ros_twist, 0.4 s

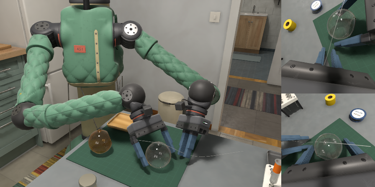R 868 293 836, 61 35 -71, 50 -87 0, 98. L 856 378 830, 51 -36 -78, -85 -36 -39, 20. Camera 1411 183 1303, -90 9 -42, 10 100 0

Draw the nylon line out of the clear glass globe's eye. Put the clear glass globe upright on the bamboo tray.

right_twist: {linear: {x: 0.000, y: 0.001, z: 0.001}, angular: {x: 0.00, y: 0.00, z: 0.00}}
right_gripper: {position: 0.092}
left_twist: {linear: {x: 0.000, y: 0.000, z: -0.002}, angular: {x: 0.00, y: 0.00, z: 0.00}}
left_gripper: {position: 0.014}
